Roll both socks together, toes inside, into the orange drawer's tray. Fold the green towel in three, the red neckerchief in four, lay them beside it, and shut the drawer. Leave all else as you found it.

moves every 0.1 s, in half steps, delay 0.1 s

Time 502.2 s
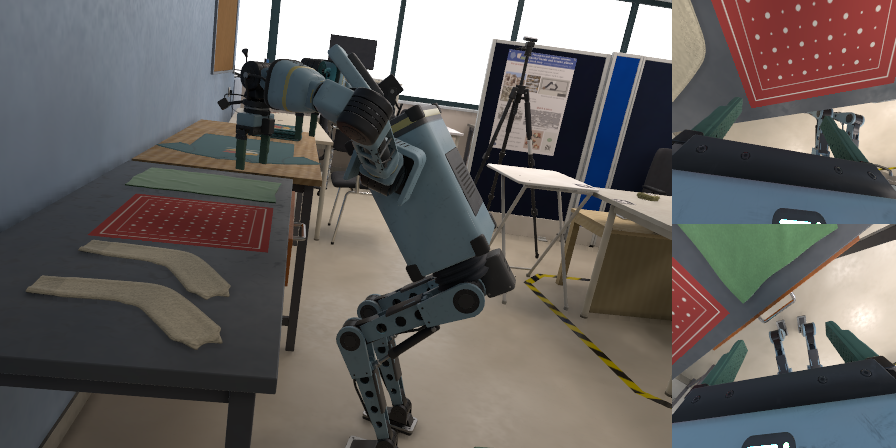C516 R479563703500600500534500594110e516528767 L452568586500600500534500594110e515526543

hold
R502494499e490514499 L500494500e498502497
R502478499e475530495 L502478499e493500490
R500464500e471528488 L502464499e491488489
R500458500e476514485 L500458500e493476493
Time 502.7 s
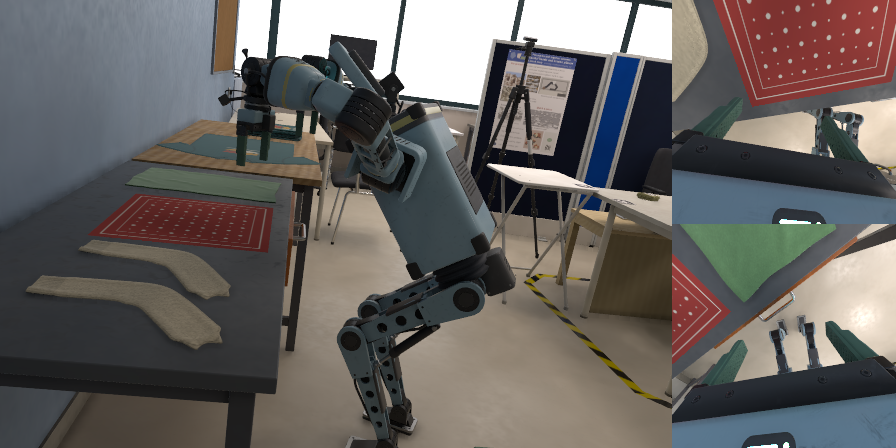C516 R479559703500600499534501594110e514531766 L452564585500600500534500594110e514526542

R501464502e484504487 L500462500e494474494
R498476501e492496491 L498474501e493482497
Le493496497
hold
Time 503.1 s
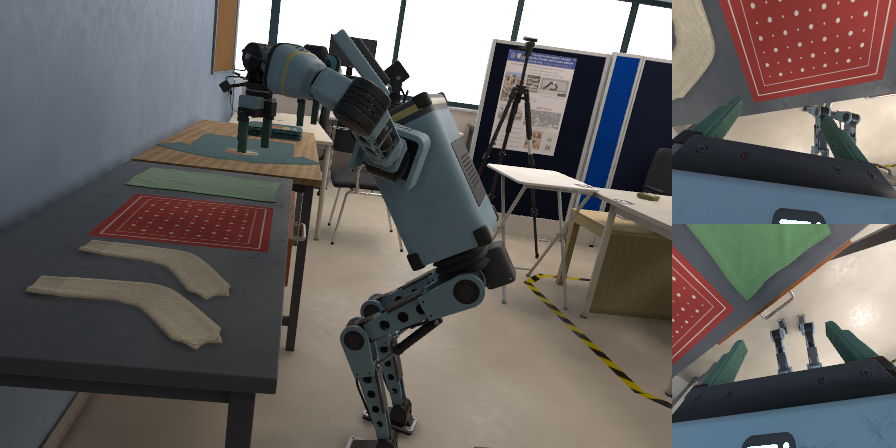C516 R479553703500600499534501594110e510532764 L452558586500600500534500594110e512521541

hold
L500498500
hold
hold
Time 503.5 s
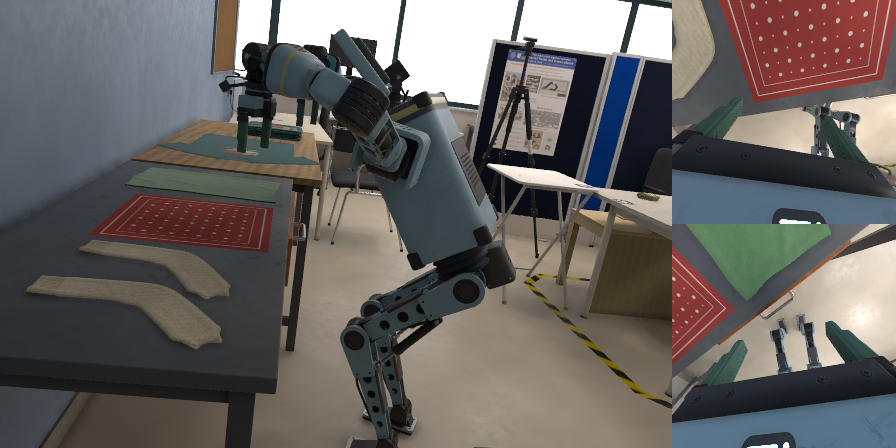C516 R479553703500600500534501594110e510532764 L452558586500600500534500594110e512522541

B500501500
B500503501
B500505502
B500506502
B500508502
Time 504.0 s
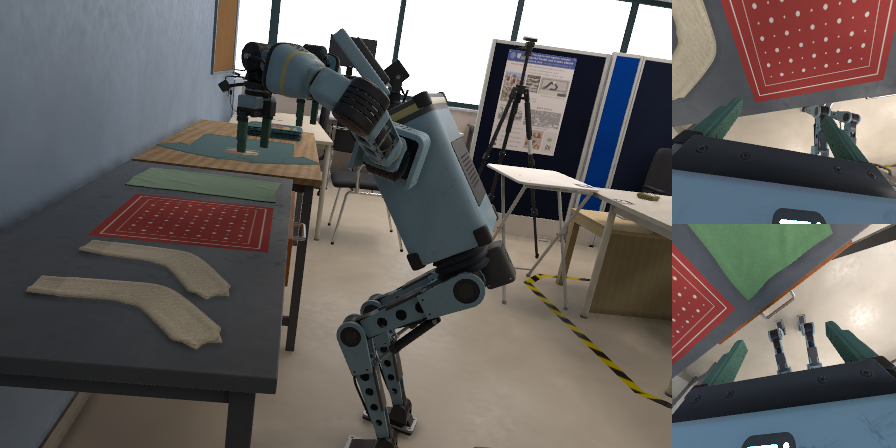C516 R479553702500600499534501594110e509532763 L452558584500600500534500594110e512521540

B500510503
B500512504
B499514504
B499516504
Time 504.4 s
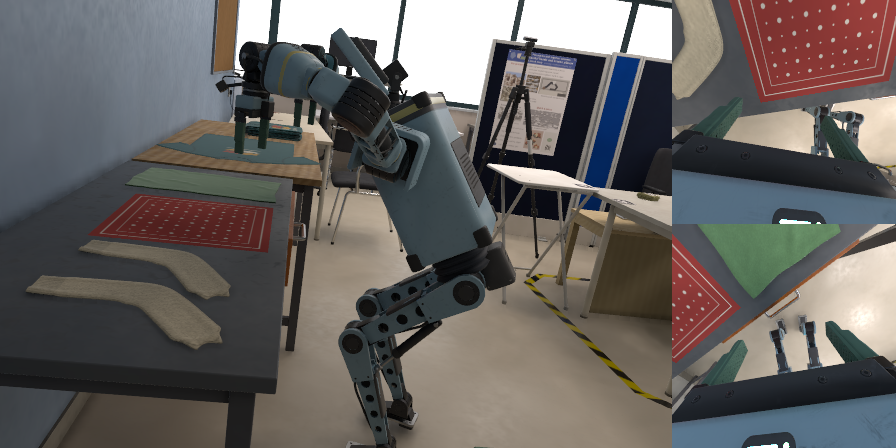C516 R477553697500600499533501594110e507532758 L451558579500600500533500594110e511521535

B500517505
B500519506
B500521506
B499522506
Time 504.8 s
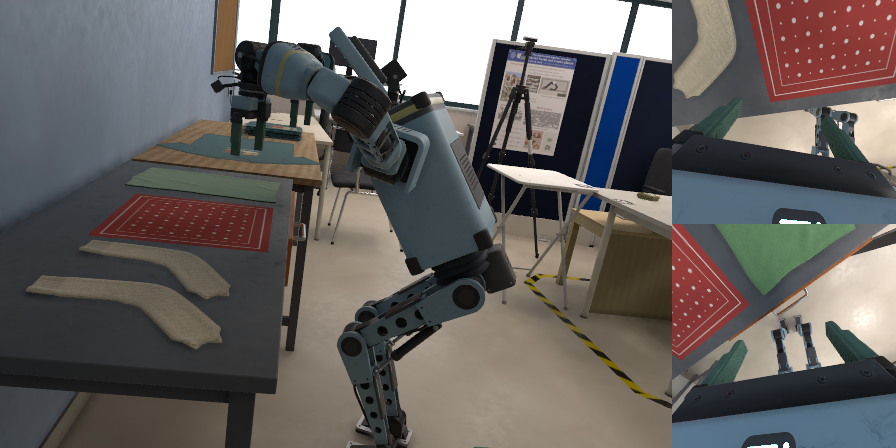C516 R474553688500600499531501595110e503532750 L450558570500600500532500595110e511521527

B499523507
B499525508
B499526508
B500528508
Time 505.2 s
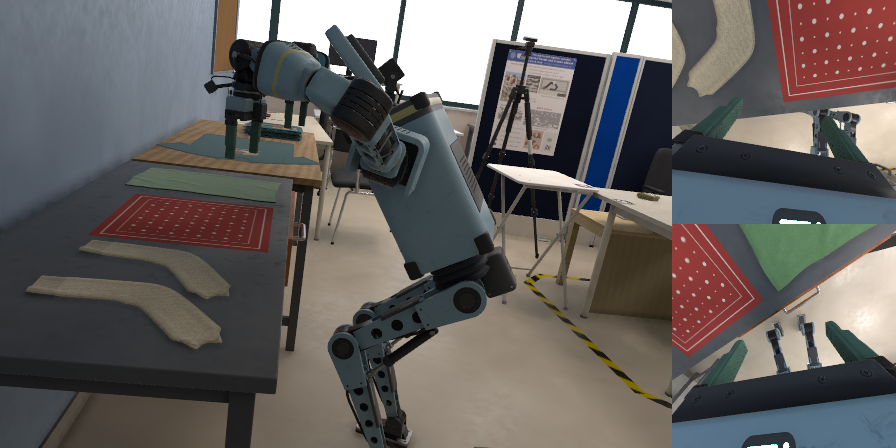C516 R470553676500600499529501596110e498532738 L449557558500600500530500595110e511521516

B500529509
B499530509
B499532510
B499533510
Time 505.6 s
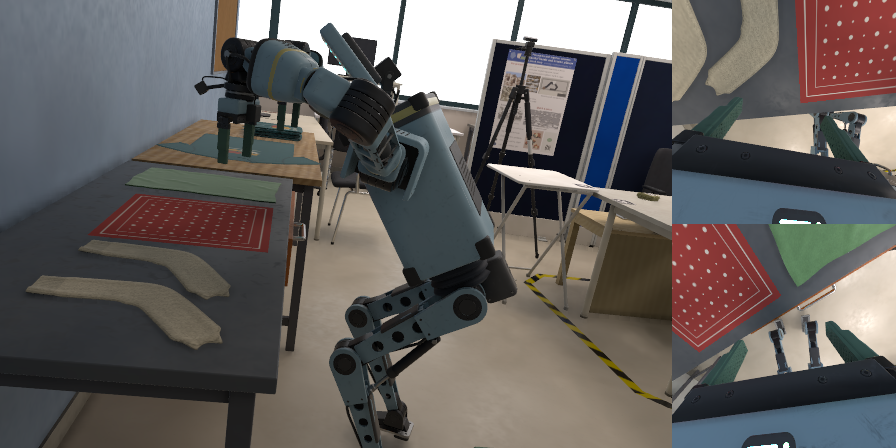C516 R466553661500600499527501596110e492532724 L447558542500600500527500596110e511521502

B499534510
B499535510
B499536511
B499536511
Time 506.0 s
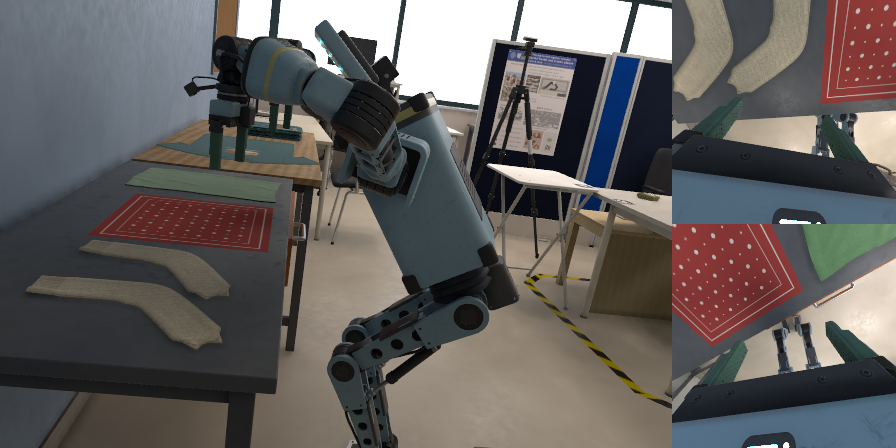C516 R462553643500600499524501597110e486532707 L447558524500600500524500597110e511521486

B499537511
B499538511
B499538512
B499539512
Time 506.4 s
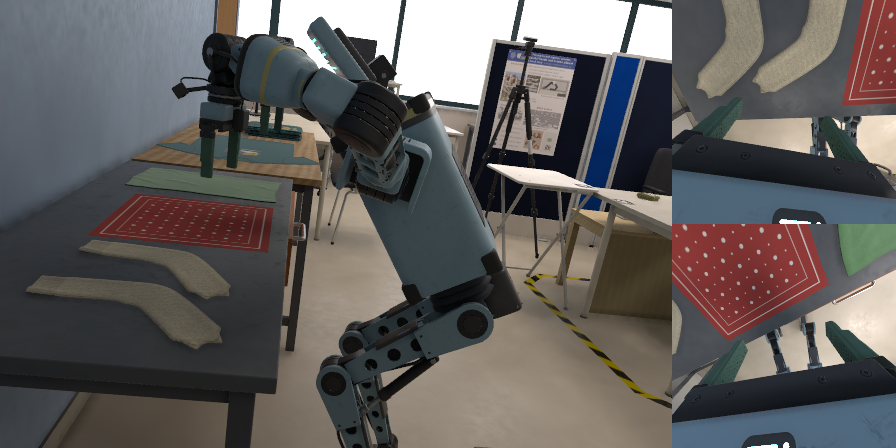C516 R457553624500600499521501598110e479532688 L447558504500600500521500598110e512521468

B499540512
B499540512
B499540512
B499540512
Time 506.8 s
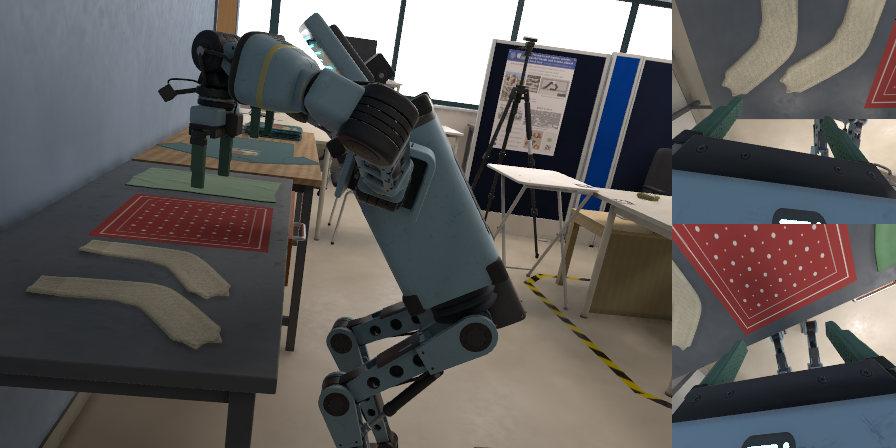C516 R453553602500600499517501599110e473532668 L447558482500600500517500599110e514521449

B499540512
B499541512
B498541512
B498540512
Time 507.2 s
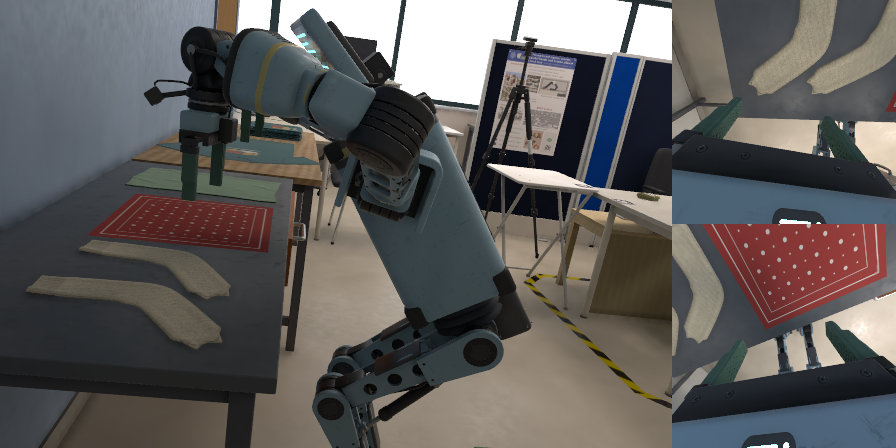C516 R450553581500600499513501599110e467532647 L448557461500600500514500599110e517521430

B499540512
B499539512
B499539512
B499539512
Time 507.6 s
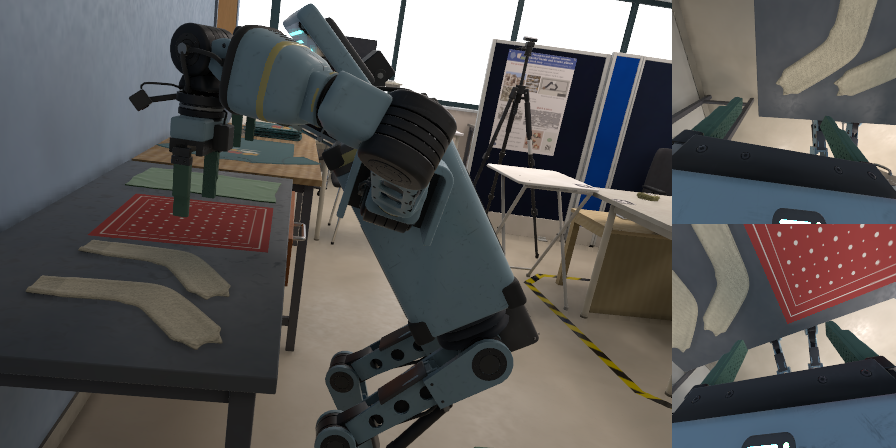C516 R448553559500600499510501600110e463532626 L451558439500600500510500600110e520521411

B499538511
B499538511
B499537511
B499536511
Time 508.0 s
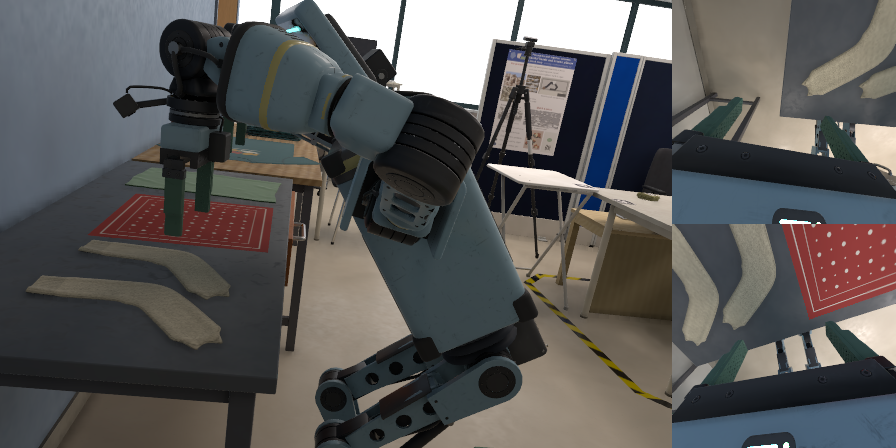C516 R446553539500600499506501600110e459532606 L453558418500600500506500600110e524521393

B499536511
B499535510
B499533510
B499532510
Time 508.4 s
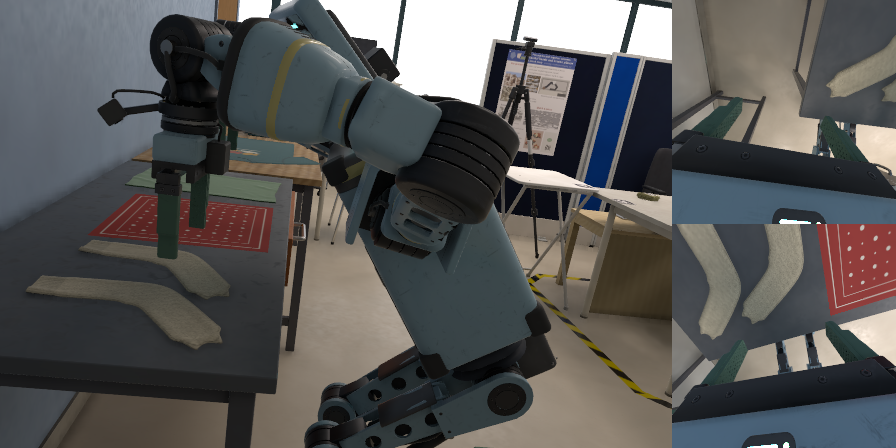C516 R446553519500600499503501600110e456532587 L457558399500600500503500600110e528521376

B499531509
B500530509
B500528509
B499527508
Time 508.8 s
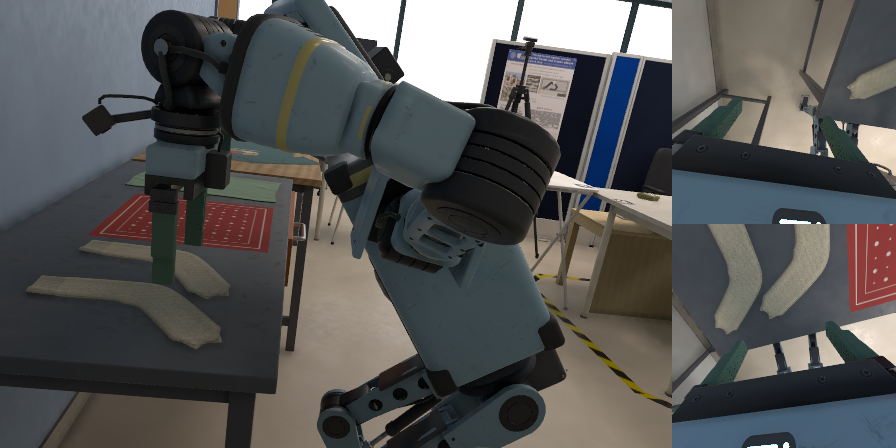C516 R446553502500600500500500600110e454532570 L460558383500600500500500600110e532521362

B499526507
B499524507
B500523507
B500521507
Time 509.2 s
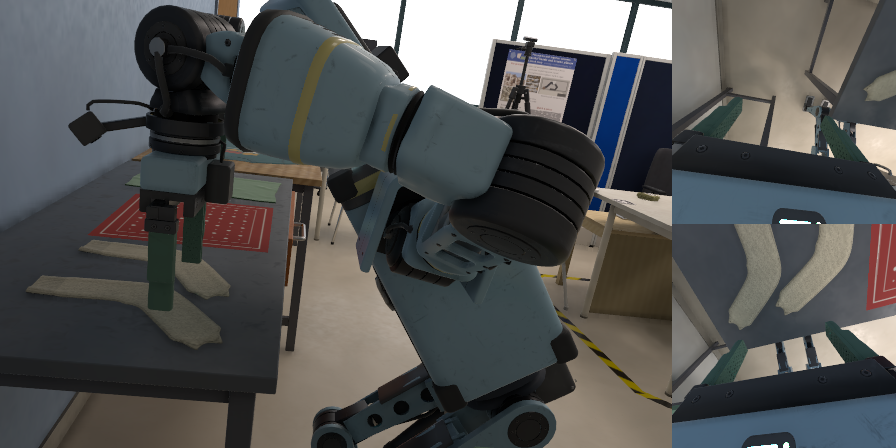C516 R446553488500600500497500600110e453532556 L463558369500600500498500600110e535521350

B500520506
B499518505
B499516505
B500514505
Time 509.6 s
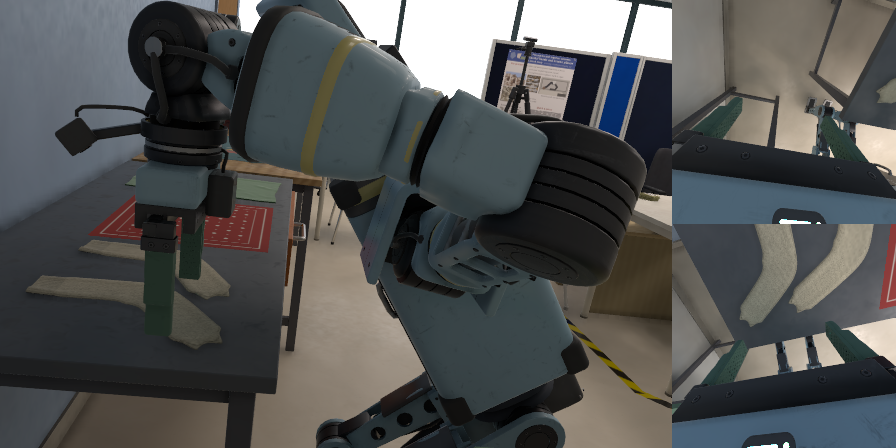C516 R446553477500600500496500600110e452532546 L466558359500600500496500600110e538521340

B500513504
B500512503
B500510502
B500507502
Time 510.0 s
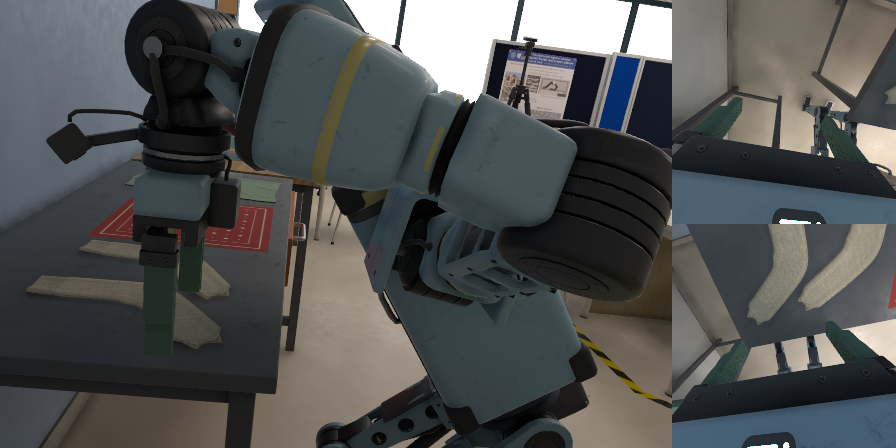C516 R447553470500600499494501600110e451532539 L468558352500600500495500600110e540521334

B500505502
B500504502
hold
hold
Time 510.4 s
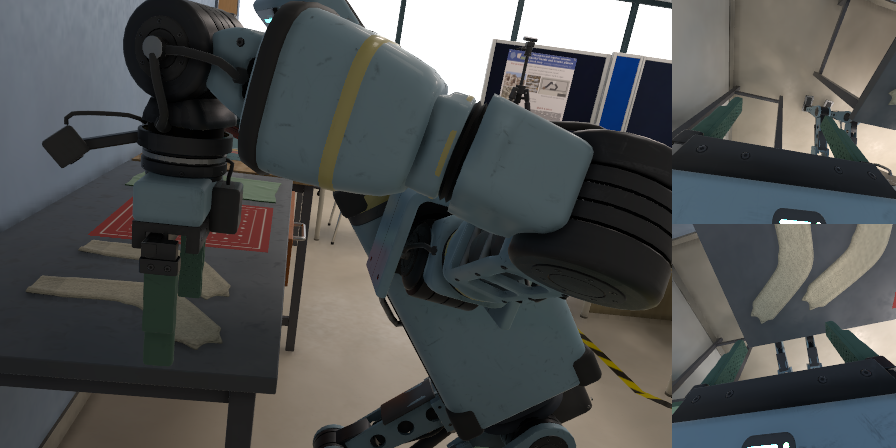C516 R447553467500600499494501600110e451532535 L469558349500600500494500600110e541521332

hold
hold
hold
hold
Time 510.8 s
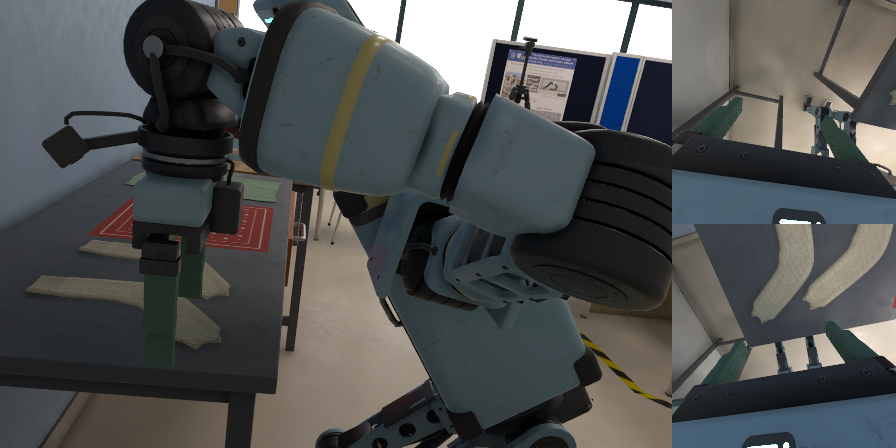C516 R447553467500600499494501600110e451532535 L469558349500600500494500600110e541521332

hold
R502500499499500498500
R505502497498500497500
R510504493496500493500e499502503
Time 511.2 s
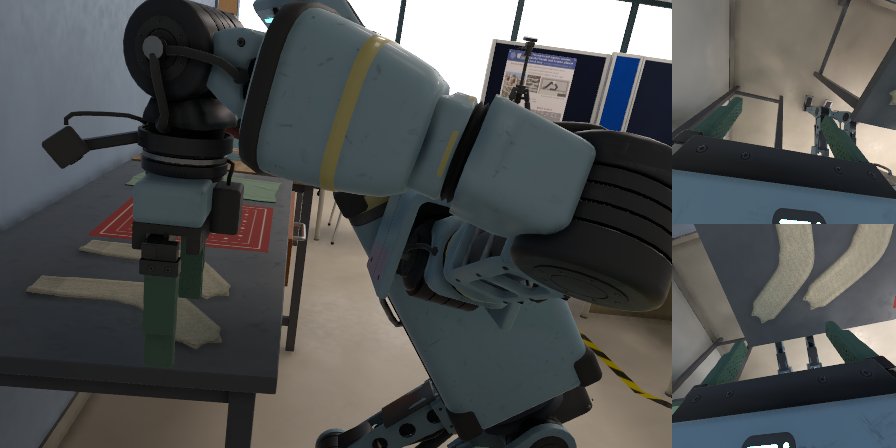C516 R447553467500600499494501600110e451532535 L469558348500600500494500600110e541521332

R513504491494502492500e501498504
R517504489492502488500e501498509
R520504484490502485500e500502507
R524504482488502482500e499504506
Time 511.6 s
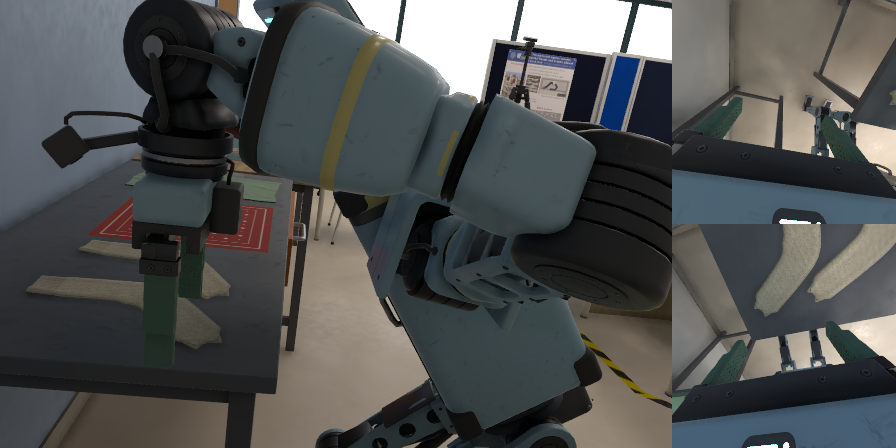C516 R450554465507600495495506600110e451532536 L469558348500600500494500600110e541521332

R528502481488504479500e501498509
R532500479486506476500e501500512
R537496475484506472500e499502510
R538494474484508470500e499504510
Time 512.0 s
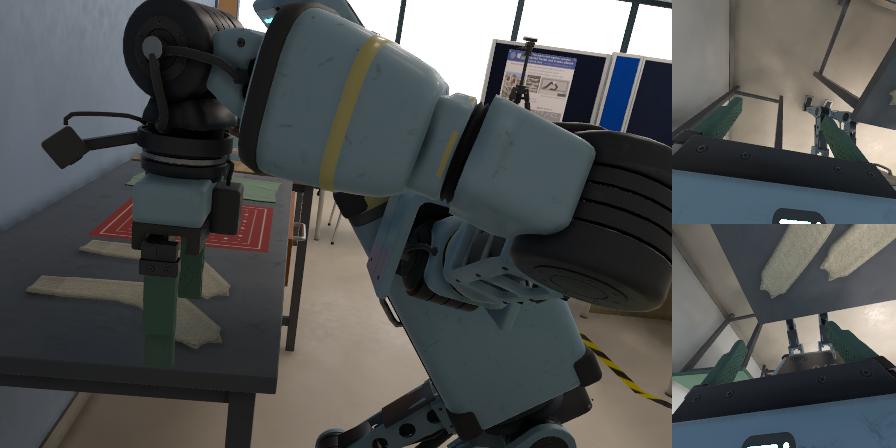C516 R456554461522596485500515599110e451532538 L469558348500600500494500600110e541521332

R539488472483510468500e501502512
R539480469482514462500e501502516
R538474470482516459500e501502516
R534468468483520456500e500504514
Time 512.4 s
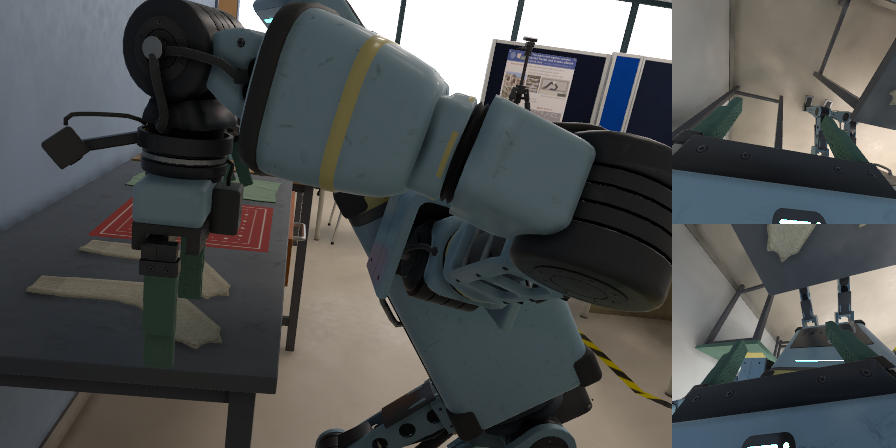C516 R465551454543585471513526596110e451532540 L469558348500600500494500600110e541521332

R530460466482522455500e499508517
R524450464481524450500e501506519
R515444466483528446500e502504521
R503438464485530442500e502506521
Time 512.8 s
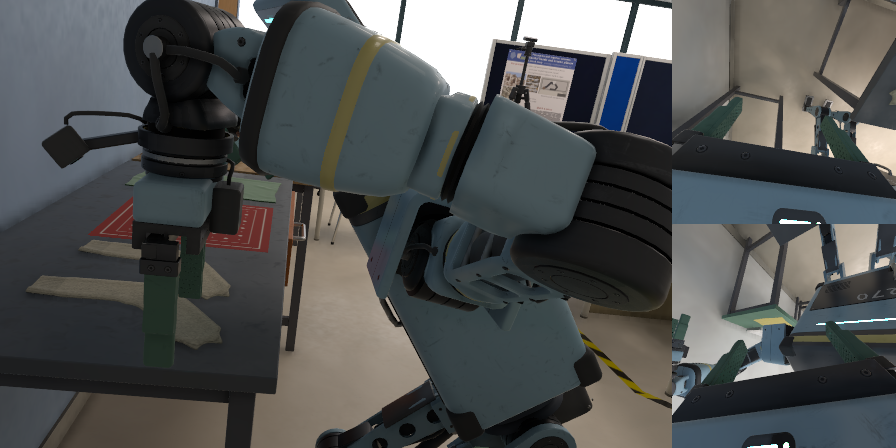C516 R471543447563561452538530587110e451533544 L469558348500600500494500600110e541521332

R488434465487532441500e503504522
R472432466488536438500e503504522
R457434469490538435500e503506522
R437436470492542431500e502508521
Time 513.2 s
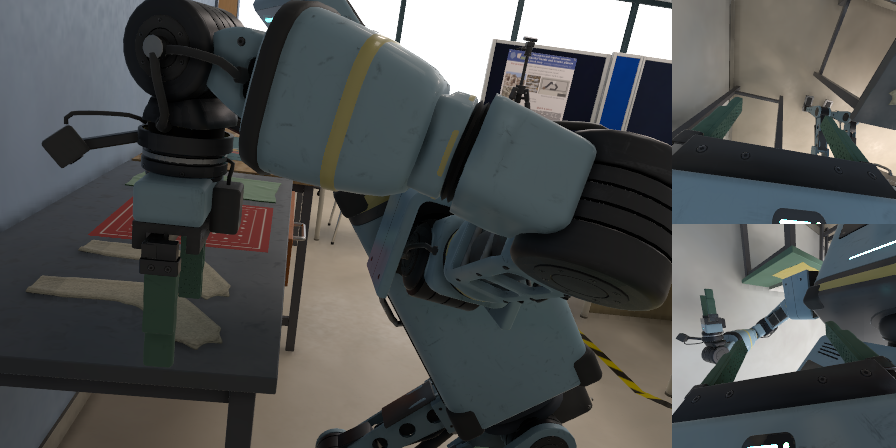C516 R469528439567526431569514572110e452534548 L469558348500600500494500600110e541521332

R421442476495544431500e503506522
R404454483497544427500e504506524
R390470490499544426500e504508524
R374484498500546425500e505508526
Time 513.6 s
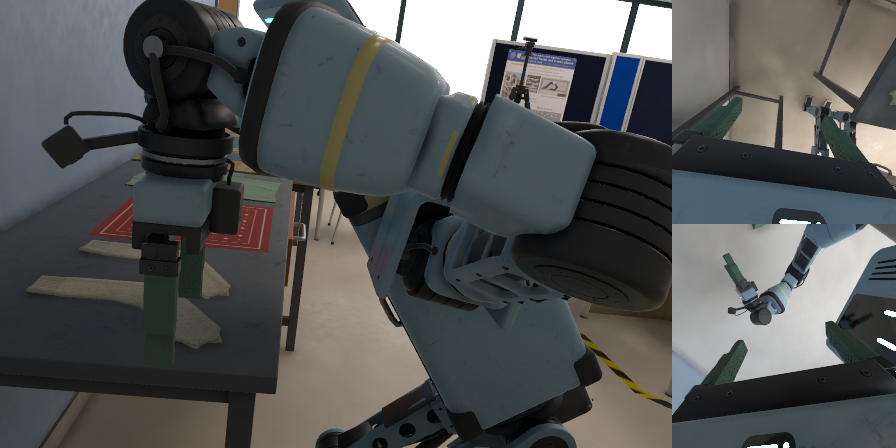C516 R452516434545491411585473546110e453535553 L469558348500600500494500600110e541521332

R367504507504548423500e506508527
R362524518506548419500e506510527
R362546528506546419500e507506524
R365566540509548420500e505508521
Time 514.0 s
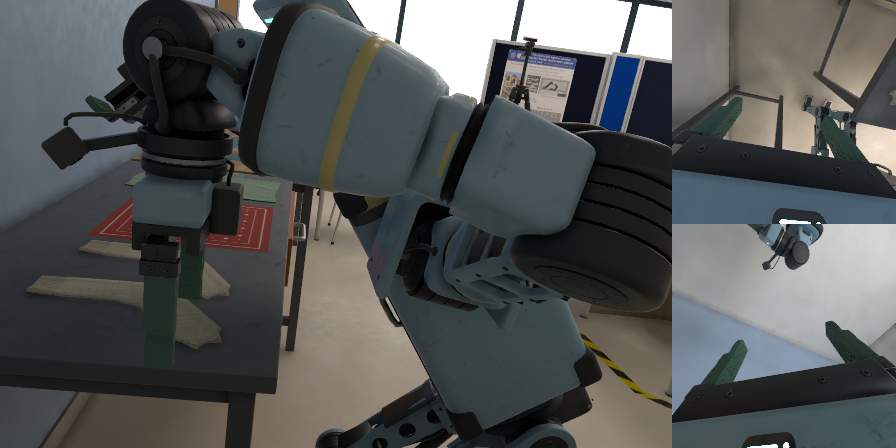C516 R423517435501480402565426516110e454536558 L469558348500600500494500600110e541522332

R370584551510550418500e507508524
R378598562513550422500e505506518
R382608575516552427500e506504516
R393600584519552439500e503506512
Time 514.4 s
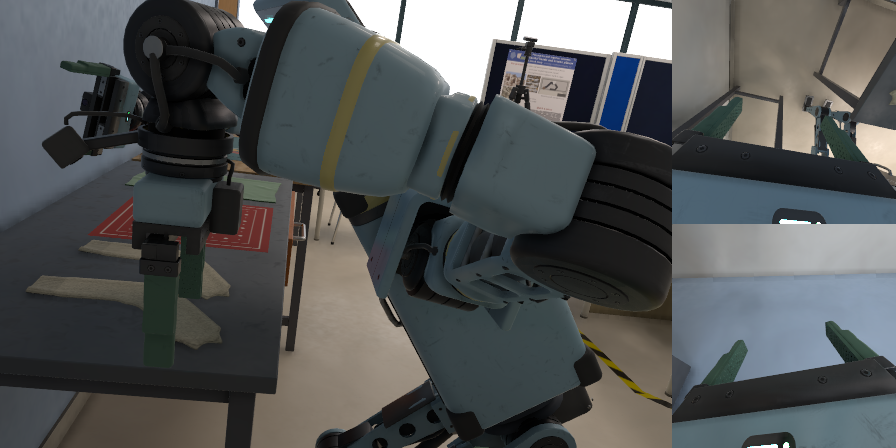C516 R396535446459500409512401495110e455537563 L469558348500600500494500600110e541521332

R408586586523548451500e499510506
R420574590523544458500e497506499
R429572596525542462500e498502497
R444564596524538464500e498502497
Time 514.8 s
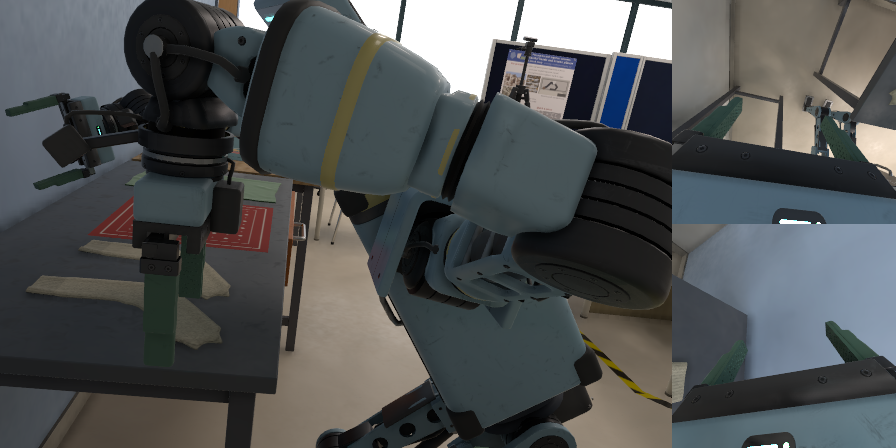C516 R375555465436534431469407484110e456539565 L469558348500600500494500600110e541521332

R458558596524536464500e499498496
R474556594522534464500e497500495
R488552590520530462500e498504497
R497546586519528463500
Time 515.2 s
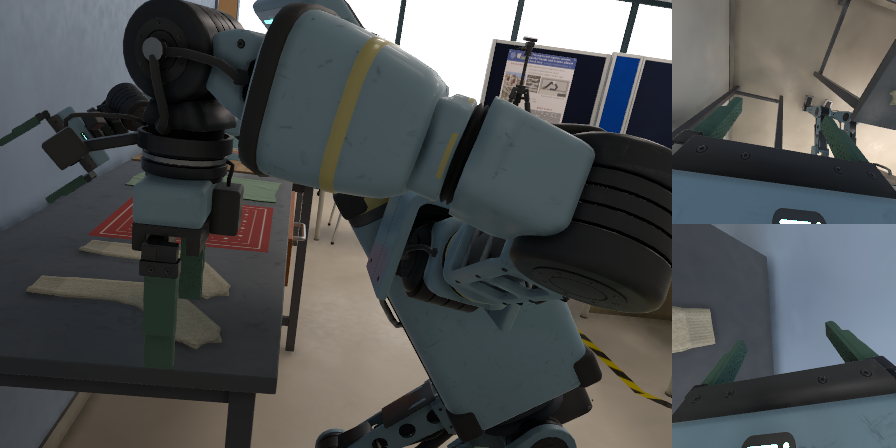C516 R366568486434562458439423481110e455539564 L469558348500600500494500600110e541522332

R509548581519526463500
R516540574515522466500
R523534566513520465500
R527530561513518465500e497506495
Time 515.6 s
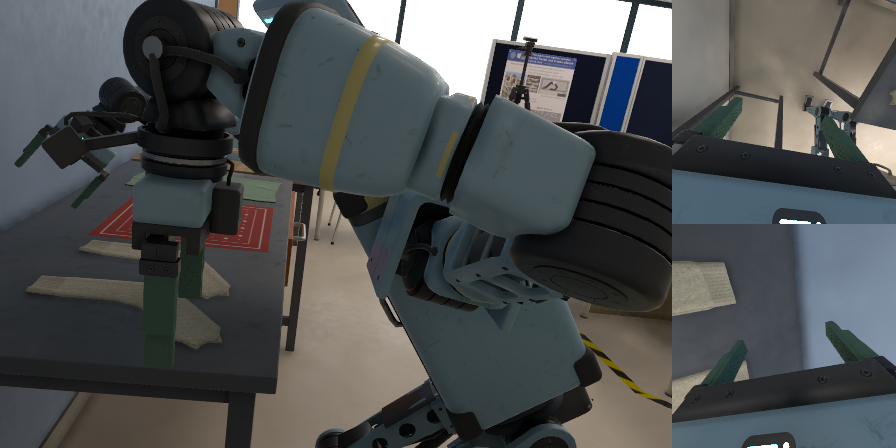C516 R368578504448583479418445486110e455539564 L469558348500600500494500600110e541522332

R530524555512516468500
R533520550510514469500
R533514545507512471500
R530510538507510474500
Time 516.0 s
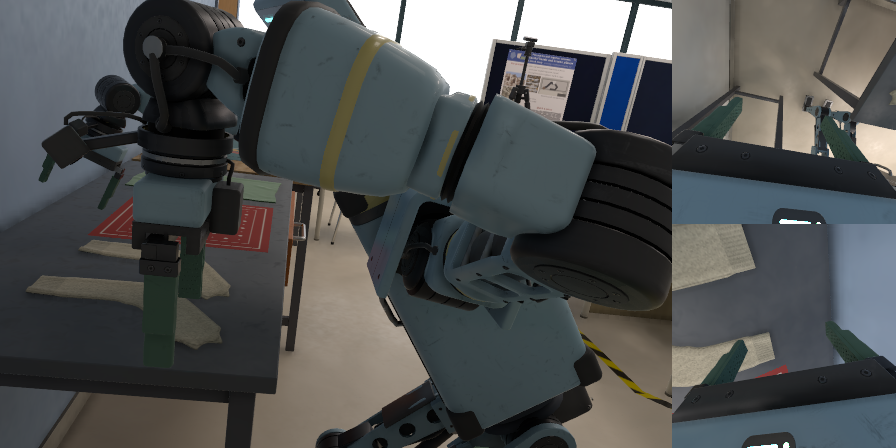C516 R374583517468595492406468494110e455540564 L469558348500600500494500600110e541521332

R529510533507508474500
R528506527504506478500
R527504525504506481500
R524502522503506483500
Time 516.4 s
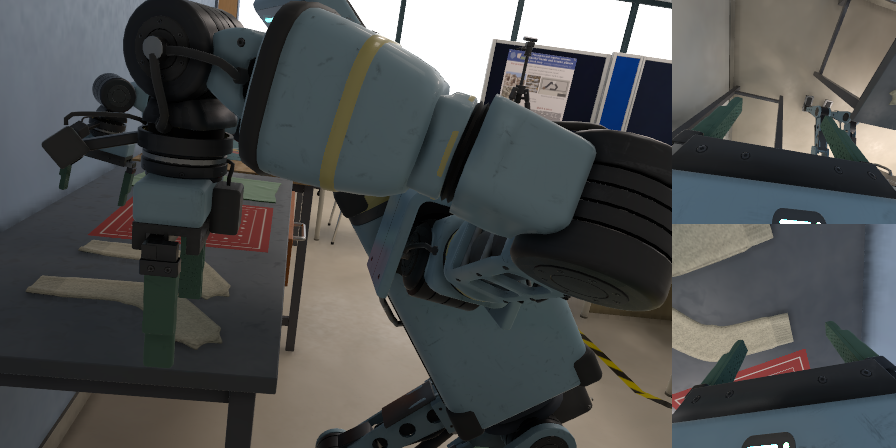C516 R381585524486599497401486499110e455540563 L469558348500600500494500600110e541521332

R520500515503504486500
R516500513502502489500
R511500509502502492500
R507500507501502494500
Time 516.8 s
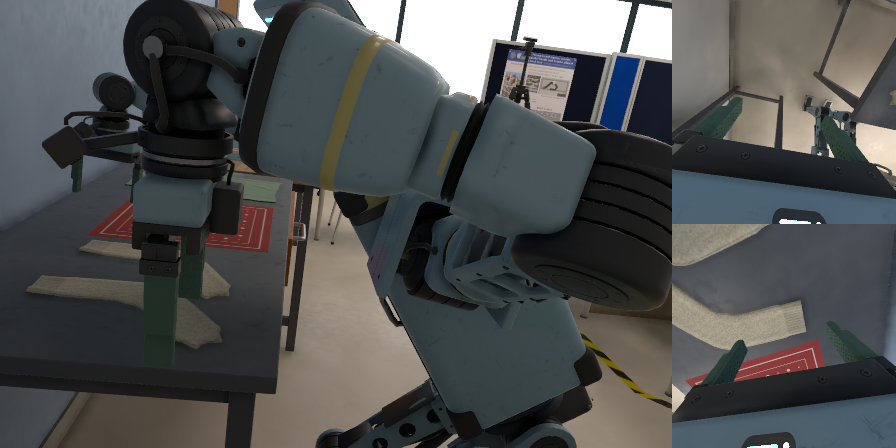C516 R386585528497600499400497502110e455540563 L469558348500600500494500600110e541521332

R504500502
hold
hold
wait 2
L501502497501498502500
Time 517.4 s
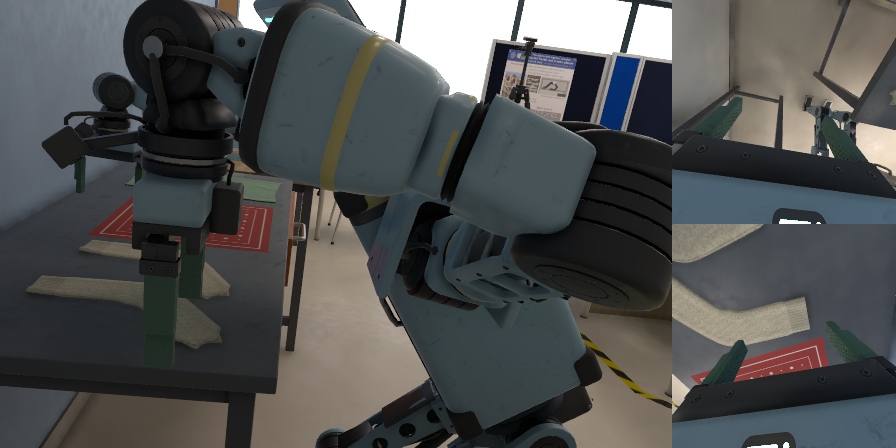C516 R387585529500600500400500503110e455540563 L469558348500600500494500600110e541521332

L501506497503496501500
L501510494506494501500
L501512494507490503500
L502516492509488503500
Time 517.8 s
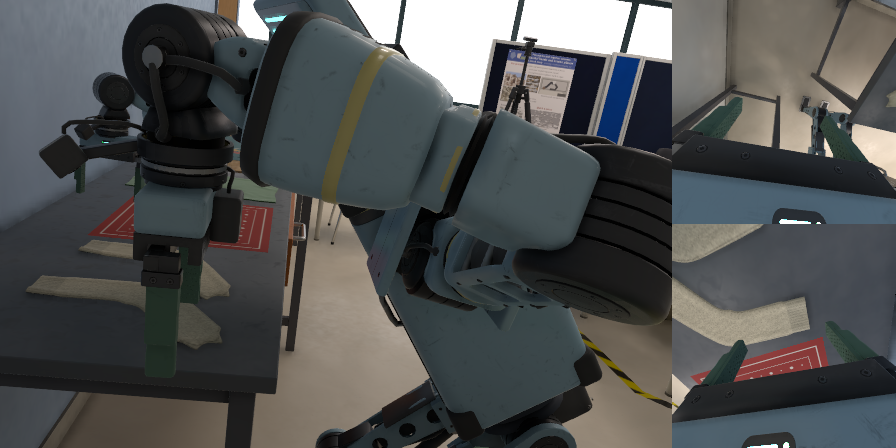C516 R387585529500600500400500503110e455540563 L469559348499600503490497599110e542523331

L500522493511486502500
L498526494511484502500
L494528499514484503500e499552484
L492532503517484503500e493562483
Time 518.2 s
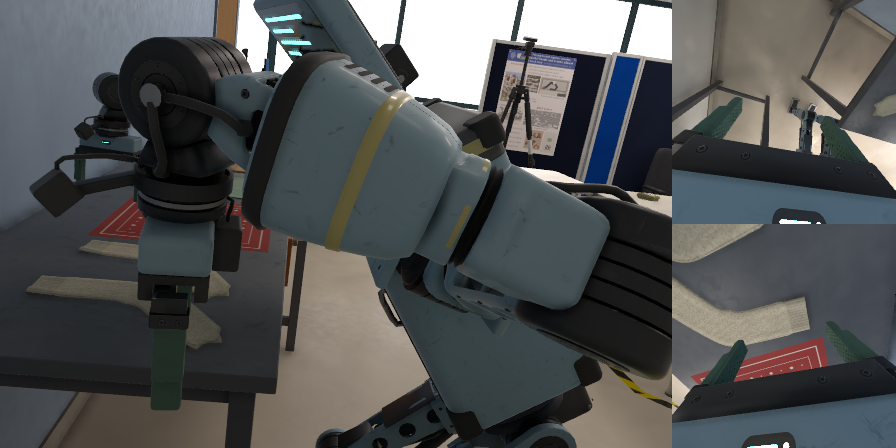C516 R387585529500600500400500503110e455540563 L469564346496599511479488597110e543531328

R500500500 L487536506518484502500e487564485
L483538514517484501500e484564487
L477540523519484499500e478570488
L471538532519486499500e466570492
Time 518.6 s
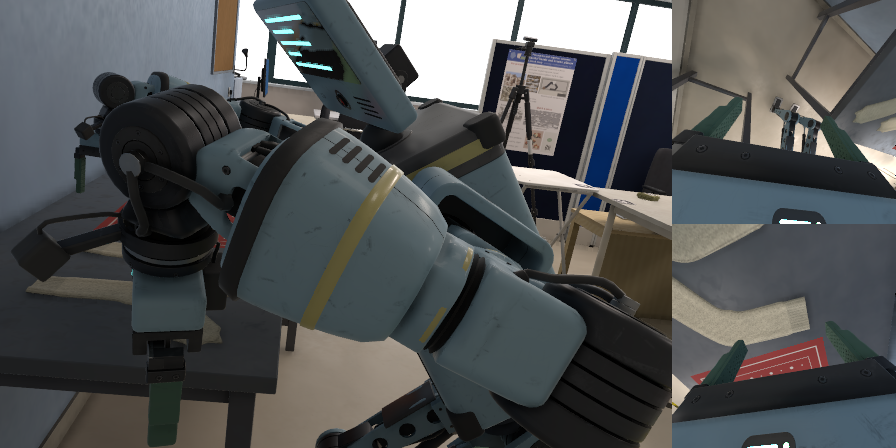C516 R387585529499600500400499503110e455540563 L465572348493597524468475591110e541545324

L463536542518488498500e455570494
L456534553519490497500e443570502
L450528565519492497500e433564509
L446526577520494494500e425556514
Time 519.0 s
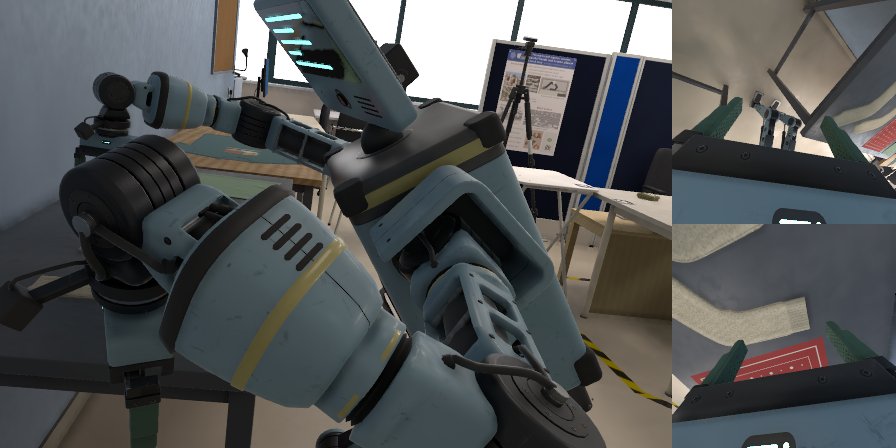C516 R387585529500600500400500503110e455540563 L457580358492593537459463584110e531560324

L444522588520494491500e418548521
L444518600518496491500e414542529
L445514612517498489500e406532536
L448508619514500486500e404524543
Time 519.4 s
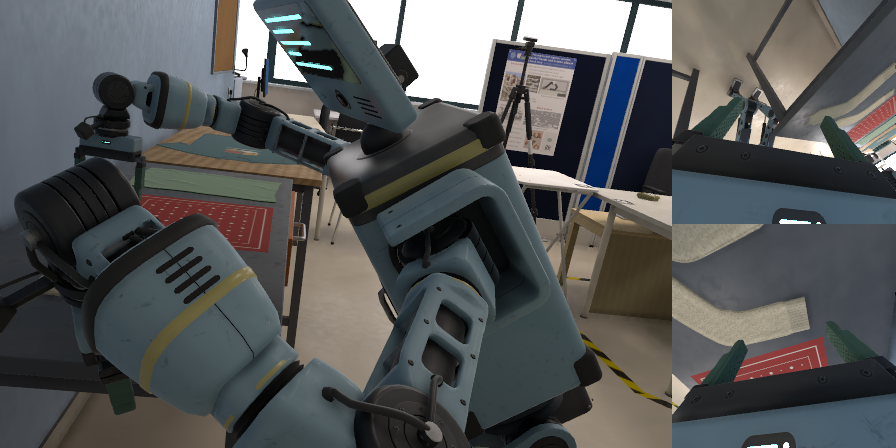C516 R387585529499600500400499503110e455540563 L444585379497587549454455576110e513572328

L455502624510502486500e404514550
L463496628506504487500e406506558
L471492633501504487500e409490561
L480490632496504491500e414480565
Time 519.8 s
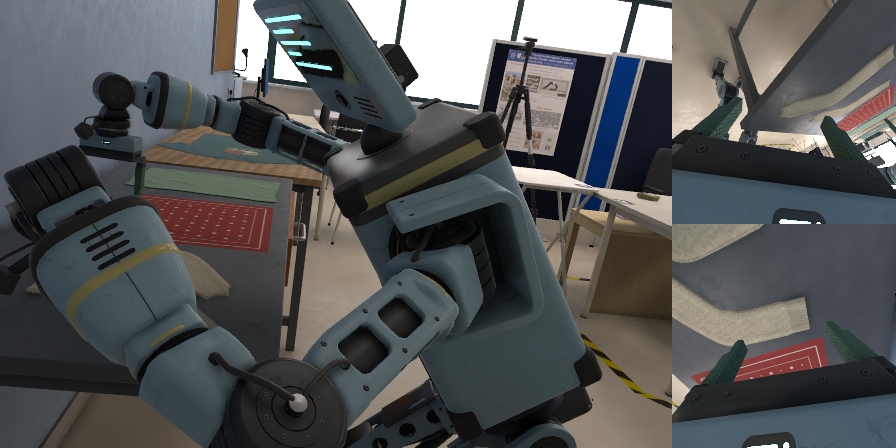C516 R387585529499600500400499503110e455540563 L435585407508584554450456575110e491575340

L488488629492504491500e418476572
L496486628489504491500e423468578
L505488622486504493500e431458580
L510490616483504497500e441452578
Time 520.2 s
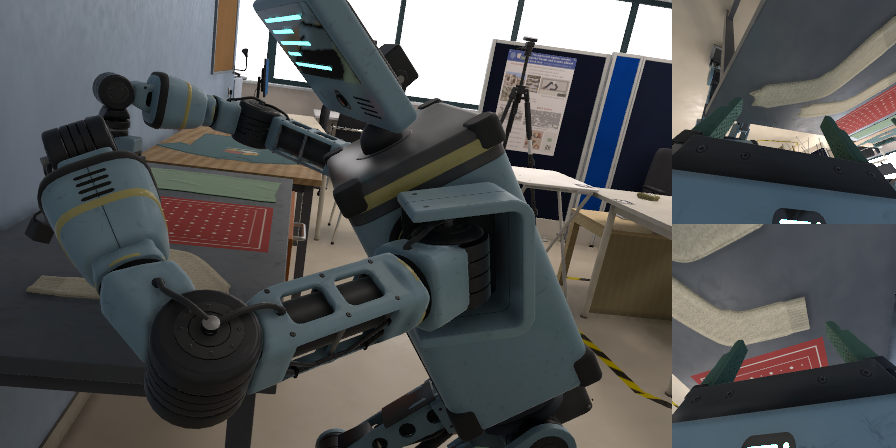C516 R387585529500600500400500503110e455540563 L433582435516587547449466579110e473570356

L515492608480502499500e450450579
L520496598479500502500e456448582
L521500589478498503500e468448574
L524504578479498505500e474448576
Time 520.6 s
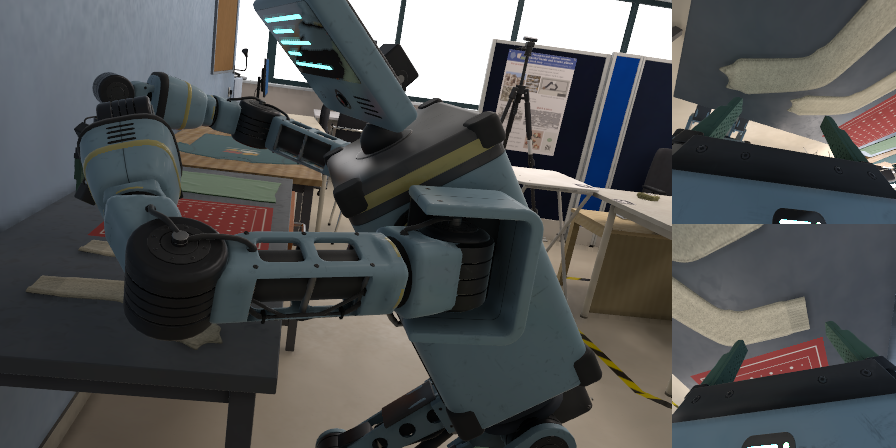C516 R387585529500600500400500503110e455540563 L436581458517593533450479584110e461558374

L521504568478498507500e482450570
L520506559480496509500e486452569
L520508552481496508500e492458563
Re500498500 L517510544482496509500e496462555
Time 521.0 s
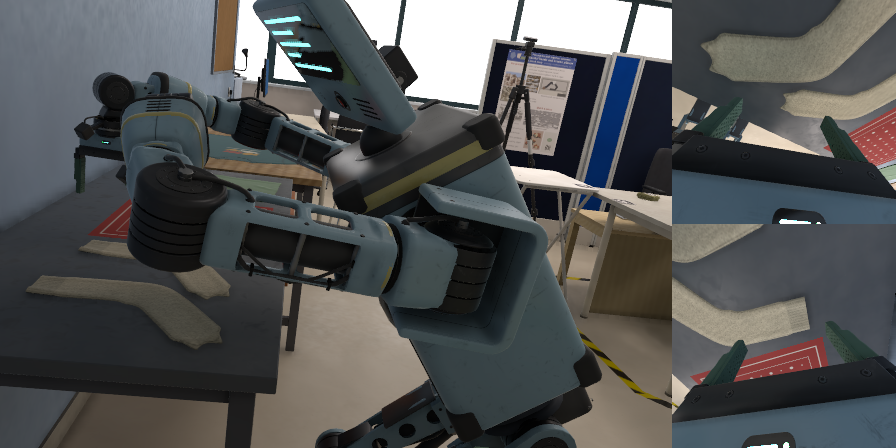C516 R387585529500600500400500503110e455540563 L441583472511598517448491585110e457547390

L515508536483496511500e500464550
L512510528487496509500e502470542
L508508523488496508500e504470538
L507506517490496507500
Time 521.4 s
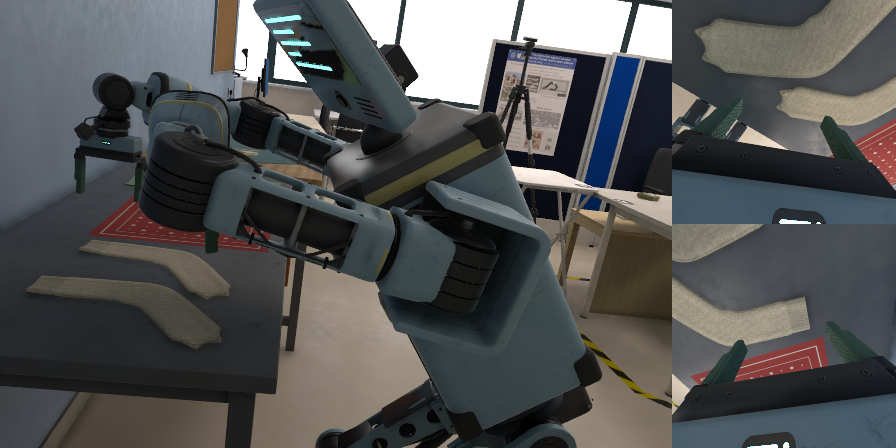C516 R387585529500600500400500503110e455540563 L444584480504600506446497584110e457540401

L506506513492498506500
L504502509496498505500
L502502506497500502500
L501502502498500501500
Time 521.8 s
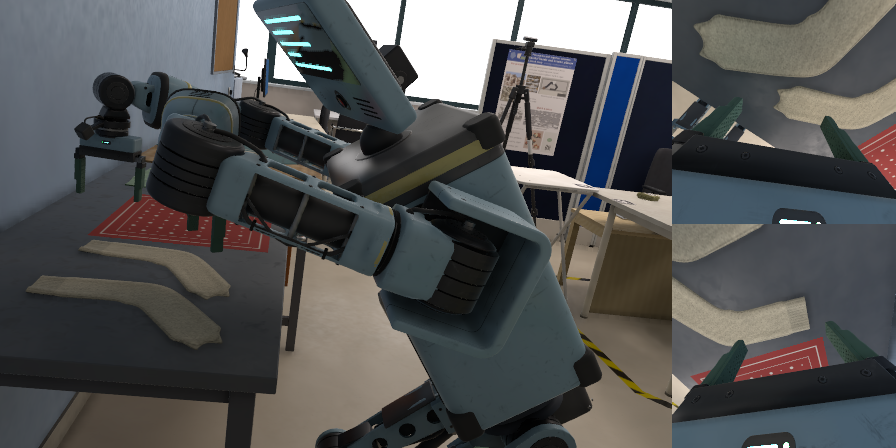C516 R387585529499600500400499503110e455540563 L445585483500600500445500583110e457536407

hold
hold
hold
R482532509500500500460 L508528512500500500460e498506508
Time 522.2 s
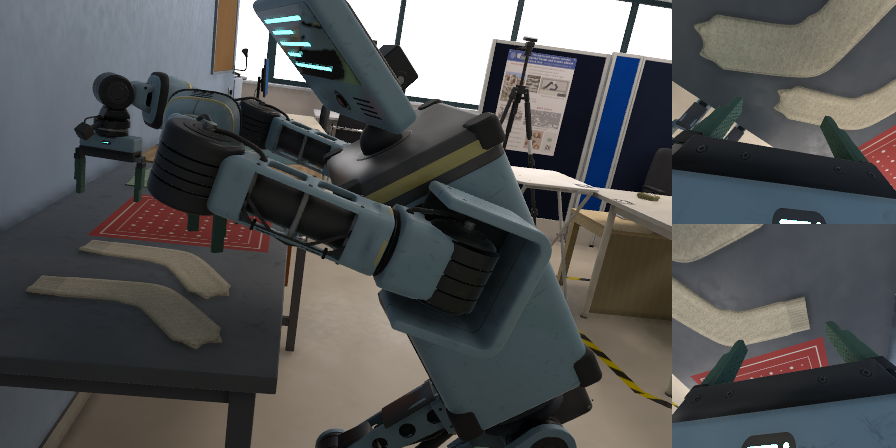C516 R387585529499600500400500503110e455540563 L445586483500600500445500583110e457536407

R463566517502500499460 L516558523502500499460
R459580518501500497460 L517570525502500499460
R462582516500500500460 L514572522500500500460
R473582513501500502464 L511570517500500500460
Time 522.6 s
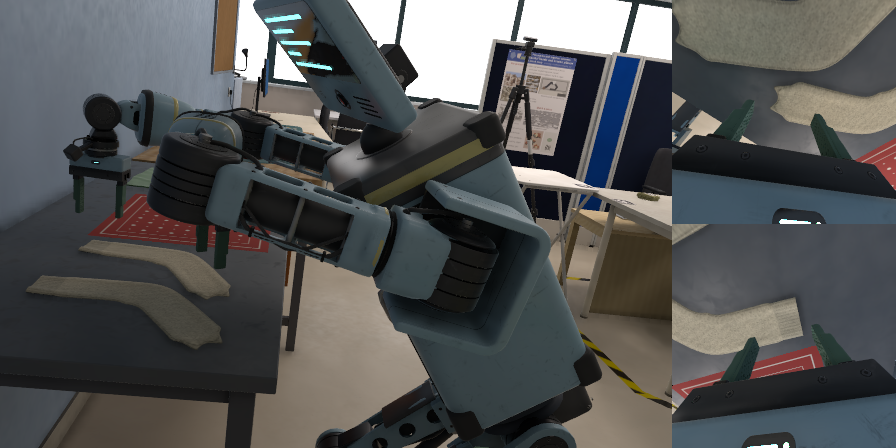C516 R380599532501600500400501503067e452546559 L447598487500600500444500583073e456541410

R482580509 L509568511
R488558503 L506552506e497524507
R496536501 L501534502e499512506
R500522500 L500522500
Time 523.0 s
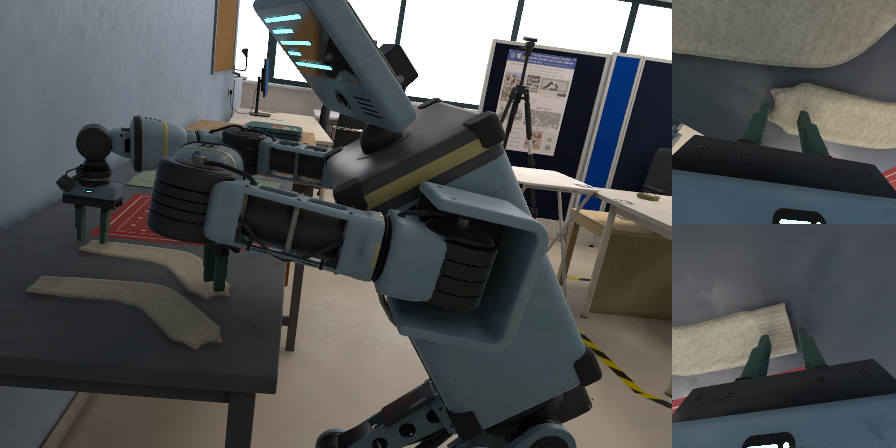C516 R376613534501600500400501503038e450555554 L449611489500600500444500583040e455548413

R500522500 L500522500
R500514500 L500514500
hold
hold
